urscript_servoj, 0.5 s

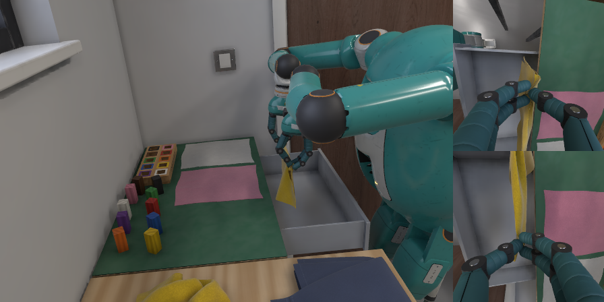R joints 71 59 -55 133 78 -97 86, 348 -153 954, 14 0 -99, 99 0 14, 0, tips 0 -17 143, 12 -5 144, -12 -7 143. L joints 91 36 -73 121 -100 91 103, 339 8 952, 15 0 -99, 99 0 15, 0, tips 0 9 143, 12 -5 146, -12 -5 144. Torso joints 483. Base. Camera 522 912 1415, 0 -91 -41, -99 5 -10
servoj([1.2328, 1.0262, -0.9649, 2.3230, 1.3681, -1.6992, 1.5001]) # right
rq_move(255) # right
set_thumb([0.000, -0.017, 0.143]) # right
set_index([0.012, -0.005, 0.144]) # right
set_middle([-0.012, -0.007, 0.143]) # right
servoj([1.5923, 0.6225, -1.2771, 2.1066, -1.7454, 1.5941, 1.8056]) # left
rq_move(255) # left
set_thumb([0.000, 0.009, 0.143]) # left
set_index([0.012, -0.005, 0.146]) # left
set_middle([-0.012, -0.005, 0.144]) # left
set_torso([0.483])
set_base([0.000, 0.000, 0.0000])

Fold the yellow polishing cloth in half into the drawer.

servoj([1.1216, 1.0064, -1.0466, 2.2768, 1.2160, -1.6232, 1.4486]) # right
set_thumb([0.000, -0.007, 0.139]) # right
set_index([0.012, -0.012, 0.140]) # right
set_middle([-0.012, -0.012, 0.140]) # right
servoj([1.5023, 0.5755, -1.3657, 2.0493, -1.8705, 1.5308, 1.7859]) # left
set_thumb([0.000, -0.003, 0.138]) # left
set_index([0.012, 0.008, 0.140]) # left
set_middle([-0.012, 0.002, 0.141]) # left
